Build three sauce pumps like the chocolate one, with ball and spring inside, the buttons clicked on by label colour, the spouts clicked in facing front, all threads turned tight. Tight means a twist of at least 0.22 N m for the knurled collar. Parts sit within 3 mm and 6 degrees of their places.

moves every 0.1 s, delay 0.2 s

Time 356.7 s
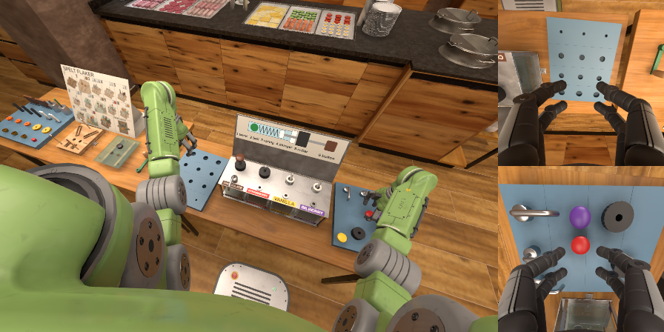C556 R626689319500600500476500403046t519469646i518531646m482531647r482469646e576620260 L433652372500600500405500532044t518530646i518470647m482470647r482530647e448606297

hold
R499500500
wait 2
R499499499
hold
R500500499e500506501
R500507500e501508501
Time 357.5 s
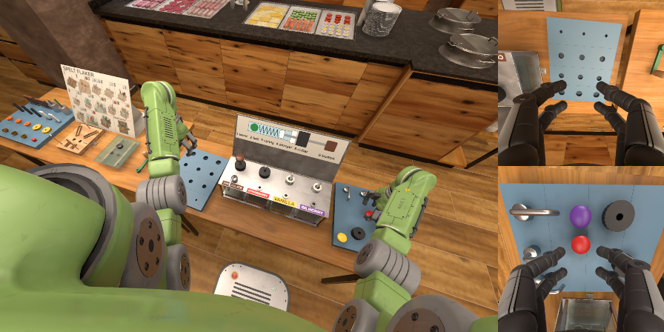C556 R625689319500600500476500403046t519469646i518531646m482531647r482469646e576620260 L433652372500600500405500532044t518530646i518470647m482470647r482530647e448606297

R499514500e501506502
R499516500500501500500
R499515499
R499511499
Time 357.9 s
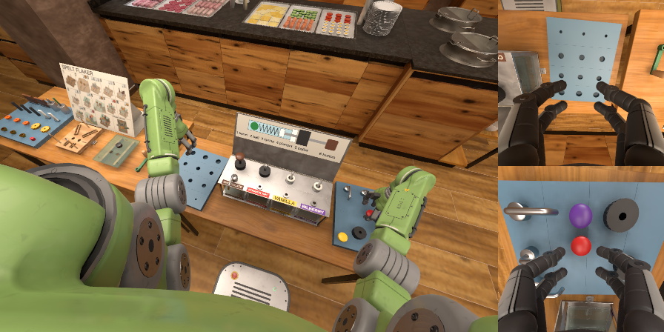C556 R625691319500600500475500403046t519469646i518531646m482531647r482469646e576621261 L433650372500600500405500532044t518530646i518470647m482470647r482530647e448605298

R500506499
hold
hold
hold
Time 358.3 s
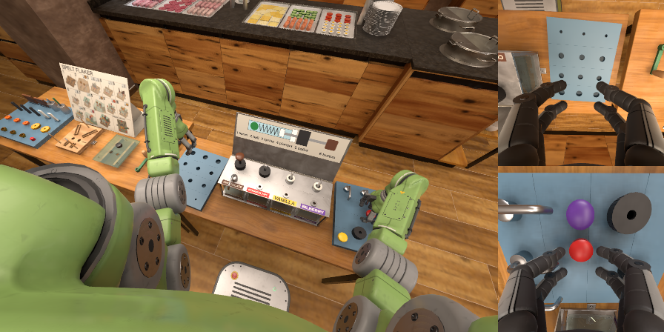C556 R625695319500600500475500403046t519469646i518531646m482531647r482469646e576622261 L433650372500600500405500532044t518530646i518470647m482470647r482530647e448605298

Rt500505500i500495500m500495500r500505500
R501500499t500510500i500490500m500490500r500510500
Rt500504499i500493499m500493499r500507499
R500499499t500501500i500499500m500499500r500501500
Rm500497500r500503500
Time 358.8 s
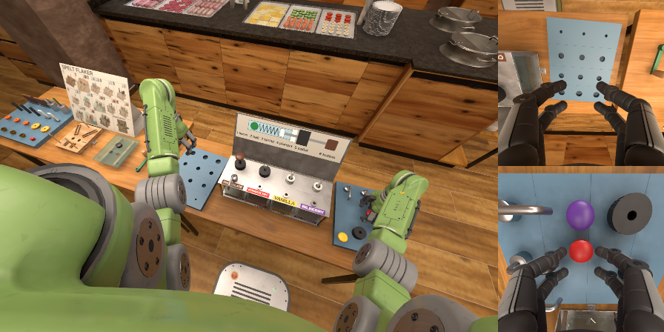C556 R625696319500600500475500403034t519476647i518526646m482525647r482475646e576622261 L433650372500600500405500532044t518530646i518470647m482470647r482530647e448605298

Rt500507499i500492498m500492498r500508498
Rt500514496i500482494m500482494r500518494
Rt500518494i500474491m500477491r500523491
Rm500483493r500517493
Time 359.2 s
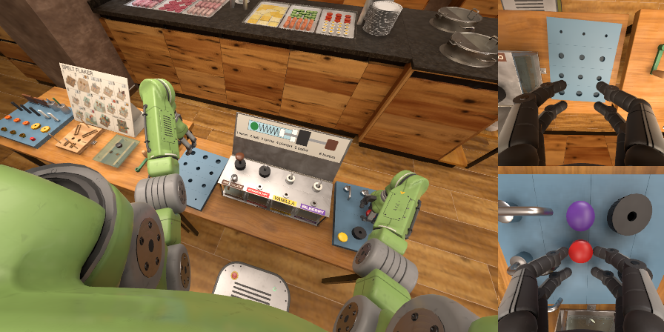C556 R625695319500600500475500403032t519476646i518524646m482520645r482480645e576622261 L433650372500600500405500532044t518530646i518470647m482470647r482530647e448605298

R499498499t500518494i500474491m500489496r500511496
R498488499501501500500i500475491m500493498r500507498
R497476500501504500500i500476491m500494498r500506498
R493461502500510500500t500515495i500479493m500496499r500503499
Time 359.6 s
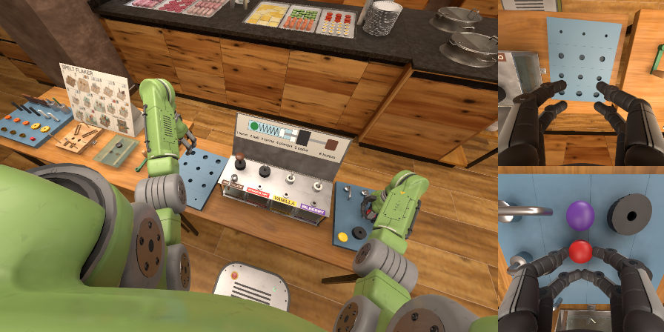C556 R625695319500600500474500403029t519477646i518523646m482506641r482494641e575622260 L433650372500600500405500532044t518530646i518470647m482470647r482530647e447605298

R488449504499516500500t500512497i500484495m500501501r500499501
R486442505500519500500t500509498i500488497m500505502r500495502
R485440506500520501500t500507498i500490498m500507503r500493503
R481441508499521501500t500506498i500492498m500508502r500492502
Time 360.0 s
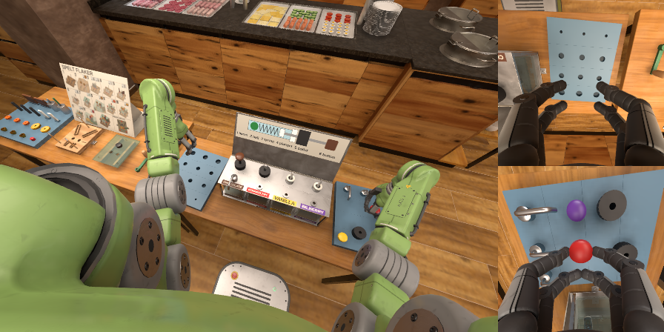C556 R622676321501600501458501409030t519477647i518523646m482507642r482493642e573617260 L433650372500600500405500532044t518530646i518470647m482470647r482530647e448605298

R475446510499522501500t500504498i500494498m500507502r500493502
R463458515500523501500t500504499i500495499m500506502r500494502
R452471519500523501500t500505499i500492498m500502501r500498501
R446485522499522501500t500510497i500486496m500494498r500506498e483491509
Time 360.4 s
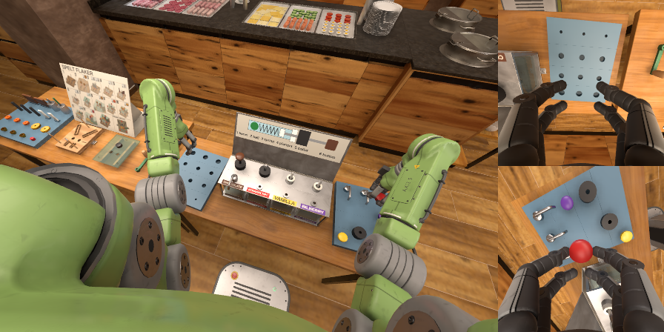C556 R612652325501600501431501428031t519477647i518524647m482515645r482485644e570609262 L433650372500600500405500532044t518530646i518470647m482470647r482530647e448605298

R443494523499520501500t500516495i500478492m500485494r500515494e483494510
R443499523500519501500t500516494i500477491m500485493r500515493e482497510 Le500501501
R444501523500520501500t500514495i500480493m500493497r500507497e483501513
R444501523500520501500t499510497i500485496m500503502r500497502e483502515
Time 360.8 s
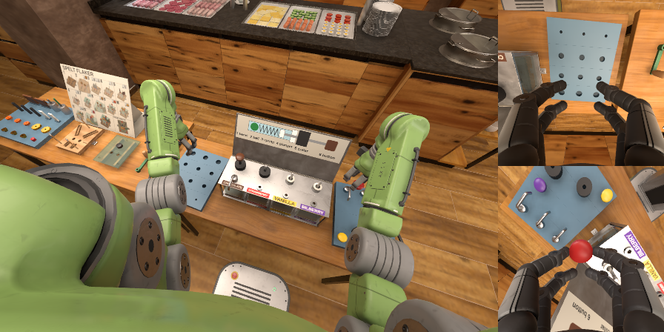C556 R588648335501600500412500453030t519478647i518524646m482508642r482492642e562607266 L433651372500600500405500532044t518530646i518470647m482470647r482530647e448606298

R444501523501519500500t499507498i500489497m500506503r500494503e482500516
R444501523501519500500t500506498i500491498m500508503r500492503
R444501523500519501500t500504498i500493498m500508502r500492502
R444501523501520501500t500504499i500494499m500506502r500494502
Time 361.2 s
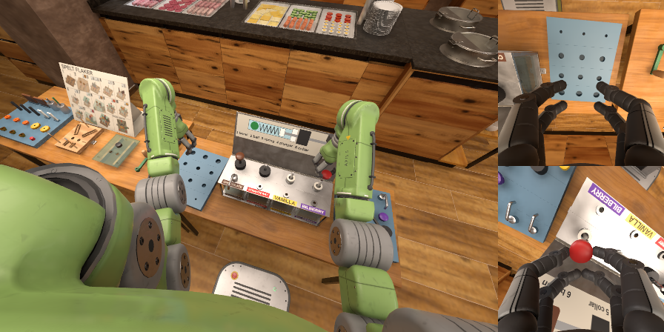C556 R563647346501600500402501481030t518477647i518524647m482510643r482490643e554606273 L433649372500600500405500532044t518530646i518470647m482470647r482530647e448605298

R444502523501520501500t500505499i500493498m500503501r500497501
R445502523501519501500t500509497i500487496m500495498r500504498
R448501521501518501500t500515495i500479493m500487495r500513495
R457500517501515501500t500516494i500477492m500485494r500515494
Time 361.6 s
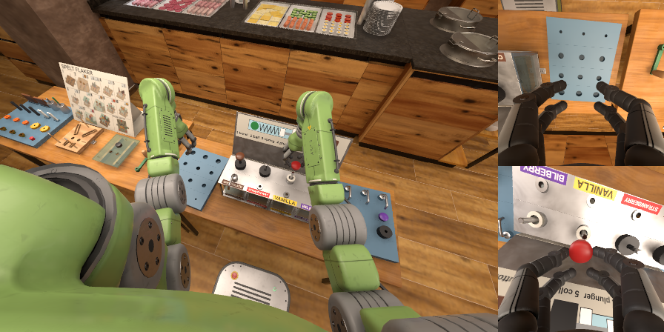C556 R538648356501600499401501511031t518477647i518524647m482516645r482484645e544606284 L433649371500600500405500532044t518530646i518470647m482470647r482530647e448605298

R469500512501511501500t500516495r500511496
R483500506501506501500t500513496i500481494m500499500r500501500
R493499503501503501500t500510497i500486496m500503502r500497502
Rt500508498i500489497m500506503r500494503
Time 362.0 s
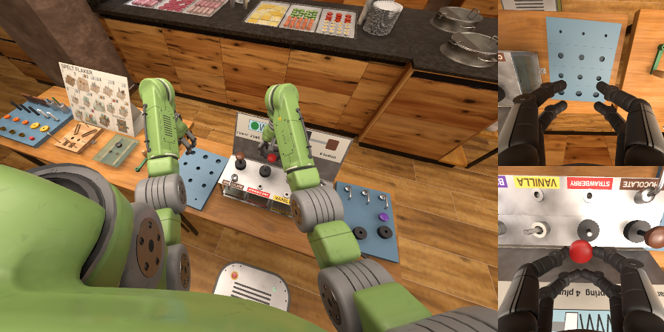C556 R521649363501600499405501531030t518478646i518523647m482506641r482494641e537605290 L433649371500600500405500532044t518530646i518470647m482470647r482530647e448605297

R501499499t500506499i500491498m500507503r500493503
Rt500505499i500493498m500507502r500493502
Ri500494499m500506502r500494502
Rt500505499i499495499m500505501r500495501
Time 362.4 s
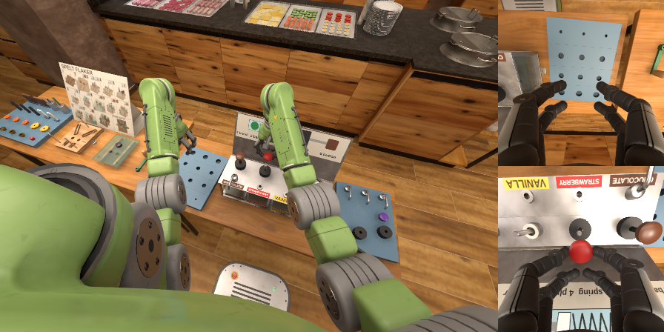C556 R520649364500600500405500533031t518477647i518524647m482512644r482488644e537605291 L433649371500600500405500532044t518530646i518470647m482470647r482530647e448605297

Rt500504499
R502499498i499495499r500497501
R502499497t500503499i499495499m500502501
Rt500505499i499493499m500499500r500501500
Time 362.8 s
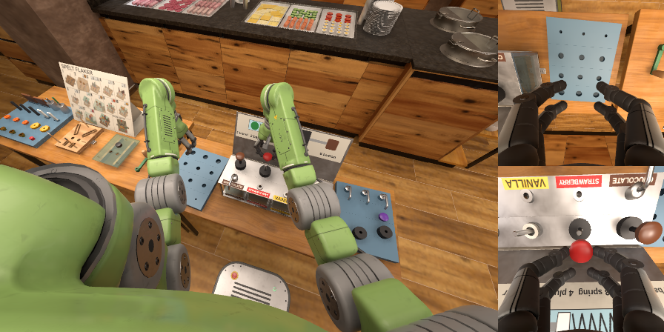C556 R520649364500600500405500533032t518477647i518524647m482518646r482482646e537605291 L433649371500600500405500532044t518530646i518470647m482470647r482530647e448605297

Rt500505498i499493498r500502499
Ri499493498
Rt500504499i499494498m500500499r500500499
R500499496t500505499i499492498m500499500r500501500
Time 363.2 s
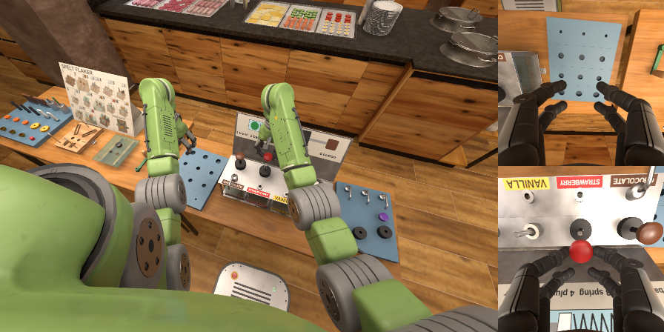C556 R520649364500600500405500533031t518477647i518524647m482517646r482483646e537605291 L433649371500600500405500532044t518530646i518470647m482470647r482530647e448605297

R498499491t500508497i499487496m500495498r500505498
R497500487t500512496i499483494m500490496r500510497
R497501486i499484495m500492497r500508497
R497502489t500510497i499486496m500496499r500504499
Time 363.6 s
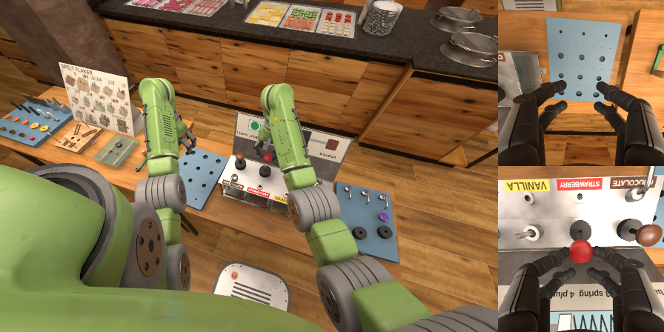C556 R519649362500600500405500533031t518477647i518524647m482515645r482485644e537607288 L433649371500600500405500532044t518530646i518470647m482470647r482530647e448605297

R499503494t500508498i499488497m500502501r500498501
R500505498t500507498i499490497m500505502r500495502
R501507499t500505499i499492498m500506502r500494502
R501506499t500505499i499493498m500506502r500494502
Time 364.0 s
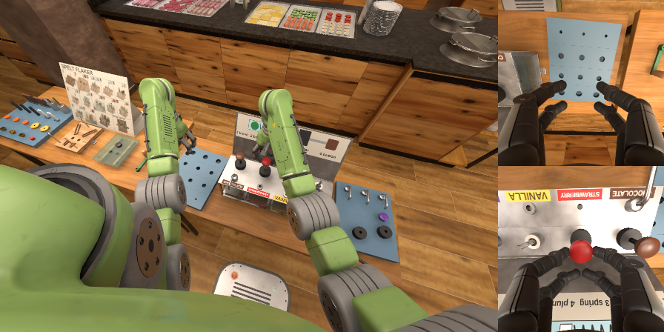C556 R518650359500600500405500533031t518477647i518524647m482510643r482490643e537609286 L433649372500600500405500532044t518530646i518470647m482470647r482530647e448605298

Rt500504499i499494499m500505502r500495502
Ri499495499
Rt500506498i499493498m500501500r500499500
Ri498492498m500499499r500501499
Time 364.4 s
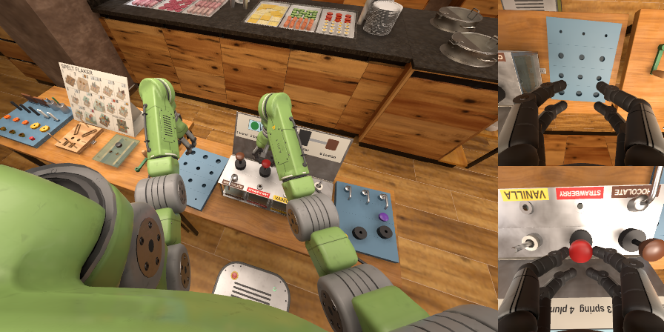C556 R518652359500600500405500533031t518476647i518524647m482516646r482484646e537610286 L433649371500600500405500532044t518530646i518470647m482470647r482530647e448605297

Rt500503499i499496499
Rt500499500i500500501m500500501r500500501
Rt500499500i500501500m500502501r500498501
Rt500498500i500502500m500503501r500497501
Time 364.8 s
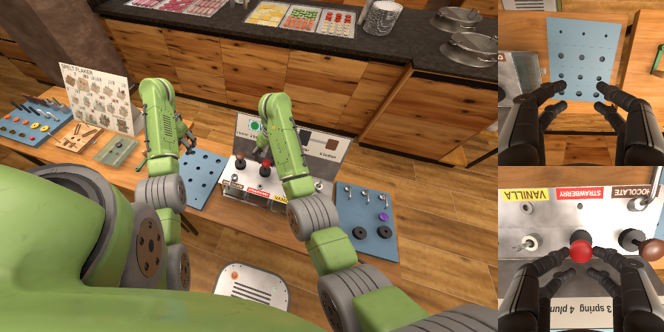C556 R518652359500600500405500533032t518476647i518524647m482516645r482484645e537610286 L433649371500600500405500532044t518530646i518470647m482470647r482530647e448605297

Rt500498500i500502499m500503500r500497500
Rt500497500i500503500m500504500r500496500
R501496499t500494500i500505500m500510500r500490500
R501489499t500497500i500503500
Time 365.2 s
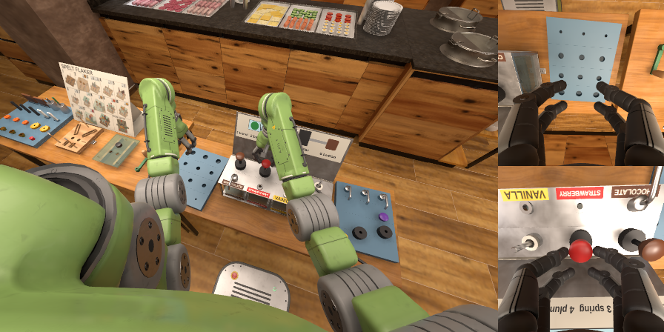C556 R518652359500600500405500533036t518474647i518526647m482519646r482481646e537610286 L433649371500600500405500532044t518530646i518470647m482470647r482530647e448605297

R501486498m500507500r500492500
R501489498m500504500
R500494498
R500497499
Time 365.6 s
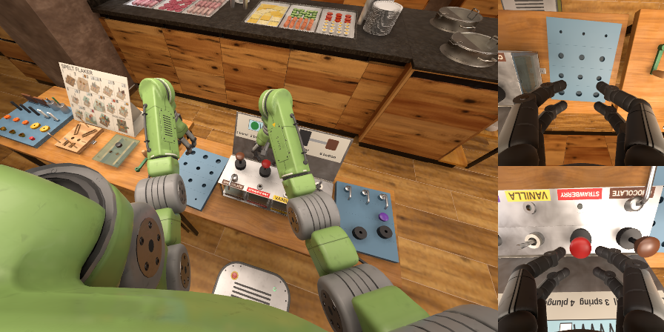C556 R518648359500600500405500533044t518470647i518530647m482528646r482472646e537607287 L433649371500600500405500532044t518530646i518470647m482470647r482530647e448605297

hold
hold
hold
R501499498t500506499i500494499m500496500r500504500
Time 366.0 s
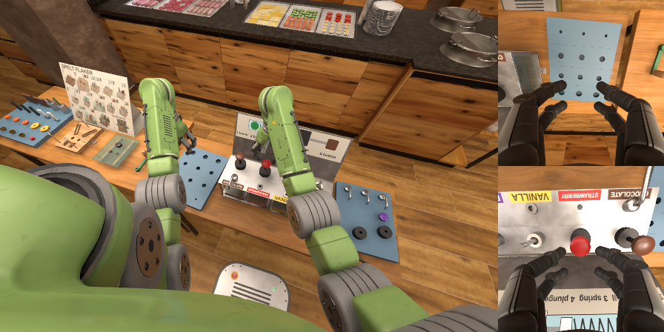C556 R518647359500600500405500533043t518470647i518530647m482529646r482470646e536607287 L433649371500600500405500532044t518530646i518470647m482470647r482530647e448605297

hold
Rt500506500i500494500
Rt500504500i500495500m500496500r500504500
Rt500504500i500495500m500496500r500504500
Rt500505500i500495500
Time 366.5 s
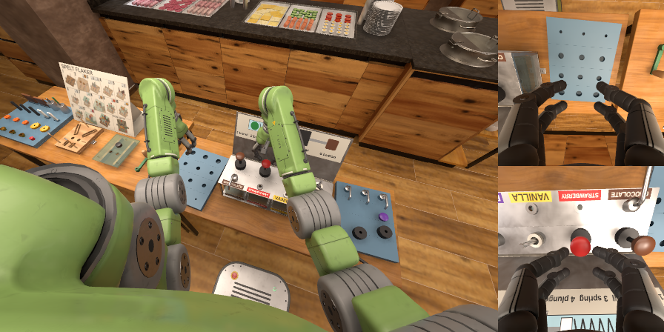C556 R518647359500600500405500533031t518476647i518524647m482526646r482474646e536607287 L433649371500600500405500532044t518530646i518470647m482470647r482530647e448605297

Rt500505500i500495500m500496500r500504500
Rt500505500i500495500m500496500r500504500
Rt500505500i500495500
Rt500505500i500495500m500496501r500504501
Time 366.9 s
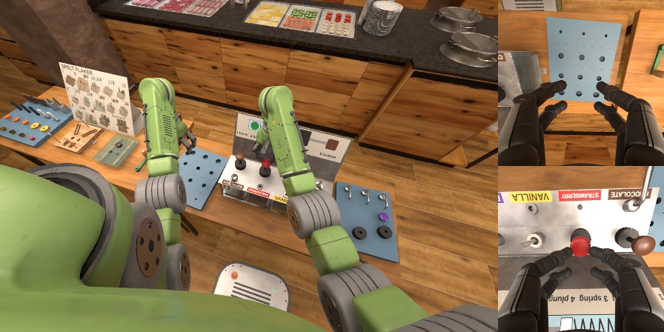C556 R518647359500600500405500533020t518482646i518518647m482521646r482478646e536607287 L433649371500600500405500532044t518530646i518470647m482470647r482530647e448605297

Rt500505500i500495500m500496501r500504501
Rt500505500i500495500m500496500r500504500
Rt500505500i500495500m500494500r500506500
Rt500505500i500495500m500494500r500506500
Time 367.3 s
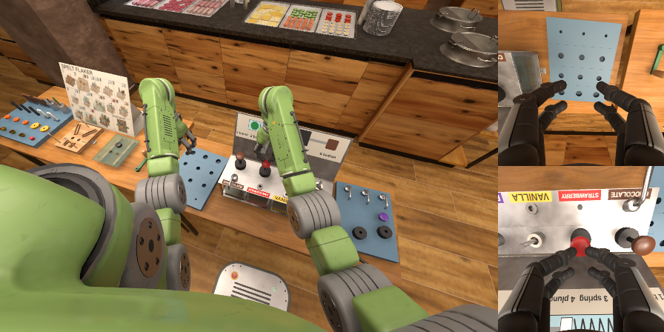C556 R518647359500600500405500533008t518488646i518513647m482517647r482483647e536607287 L433649371500600500405500532044t518530646i518470647m482470647r482530647e448605297

Rt500505500i500495500m500495500r500505500
Ri500495500m500494500r500506500
R501501498m500494500r500506500
R501505498m500494500r500506500
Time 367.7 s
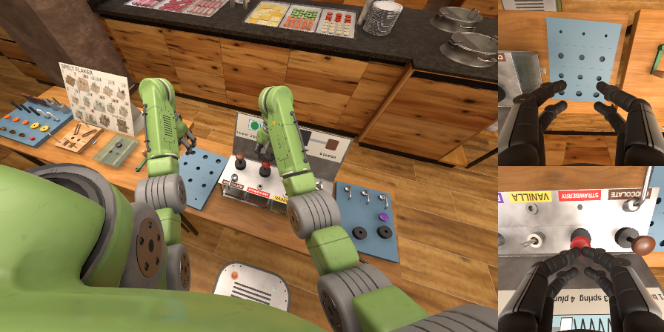C556 R518647359500600500405500533000t518494647i518508647m482511647r482489647e536607287 L433649371500600500405500532044t518530646i518470647m482470647r482530647e448605297

R501508499t500503499i500495498m500497499r500503499
R501508499t500506497i500492496m500495497r500505497
R501511498t500511495i500485493m500488493r500512493
R501515498t500523487i500469481m500472482r500528482e501505497
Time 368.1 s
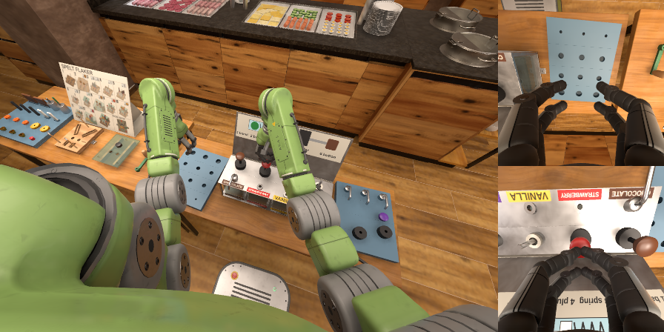C556 R518649359500600500405500532000t518494647i518506647m482507647r482493647e537608287 L433649372500600500405500532044t518530646i518470647m482470647r482530647e448605298

R502516498t500531479i500457467m500460469r500540469
R502517497t500531478i500456466m500460468r500540468
R502518497
Rt500530480i500457467r500539469
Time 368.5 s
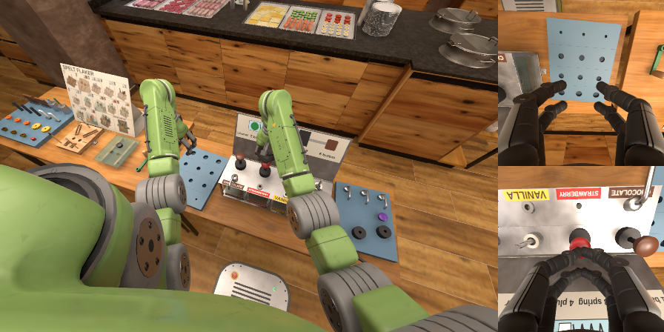C556 R518651361499600501405499533000t518497645i518505645m482505645r482495645e537608288 L433650372500600500405500532044t518530646i518470647m482470647r482530647e448605299

hold
hold
R501507497t500527482i500460471m500464473r500536473
R501496498t500511492i500479487m500481488r500519488
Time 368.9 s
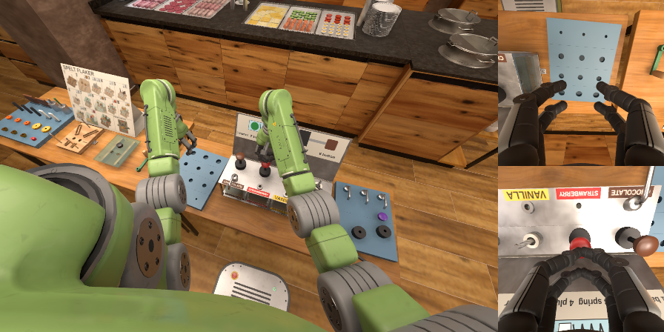C556 R518650361499600500405499533000t518497645i518505645m482504645r482495645e537608289 L433650372500600500405500532044t518530646i518470647m482470647r482530647e448605299

R502484500t500493500i500503499m500504499r500496499
R504475499t500486501i500513501m500513501r500487501
R517482494
R532492490m500510502r500490502
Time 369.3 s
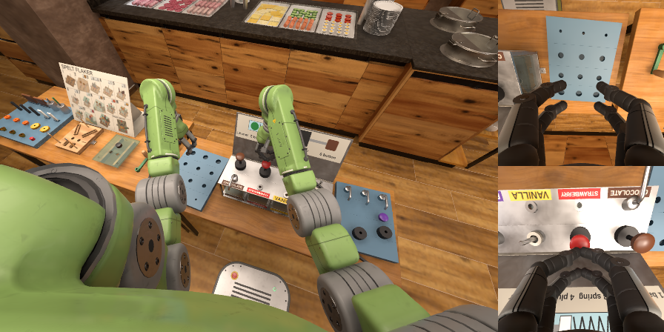C556 R519645359500600500405500532002t518490645i518508645m482508644r482492644e537604287 L433650371500600500405500532044t518530646i518470647m482470647r482530647e448605297

R548498489
R557500489500499500500
R561500489
R561500488
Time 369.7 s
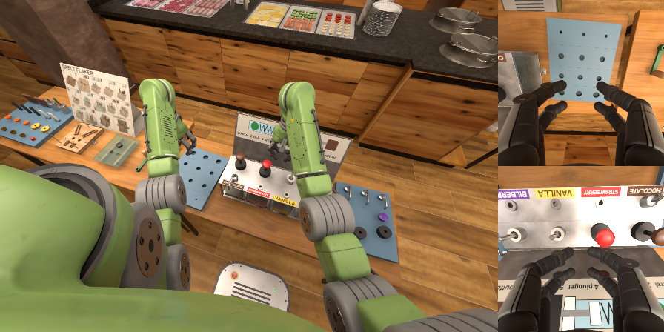C556 R538643356500600501405499532020t518482646i518518647m482518646r482482646e545605283 L433650372500600500405500532044t518530646i518470647m482470647r482530647e448605298

R561500487
R560500487500499499500
R560499487
R560500487
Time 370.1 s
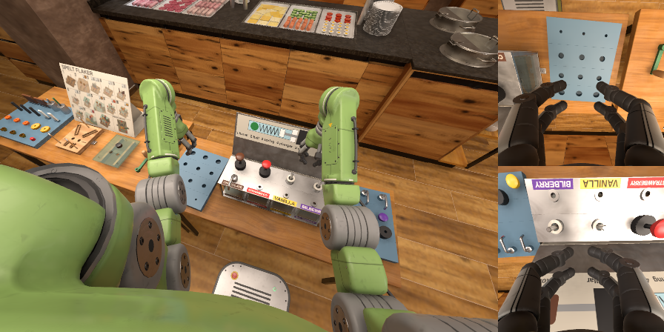C556 R564643351499600501405499531020t518482646i518518647m482518646r482482646e556605278 L433650371500600500405500532044t518530646i518470647m482470647r482530647e448605297

R561500488
R560501488500499500500
R555508489
R548520490
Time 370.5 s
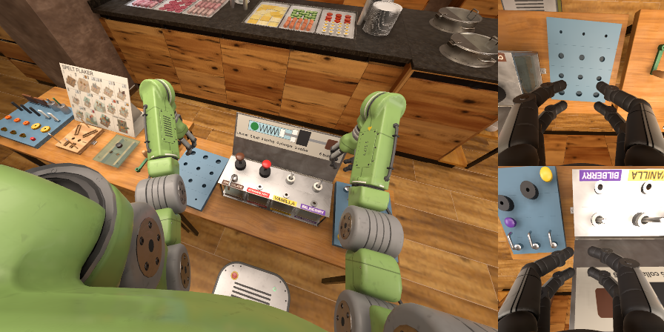C556 R591643346499600501405499530020t518482646i518518647m482518646r482482646e567604276 L433650372500600500405500532044t518530646i518470647m482470647r482530647e448605298

R535536492
R523550494500499499500
R516557496
R513555497
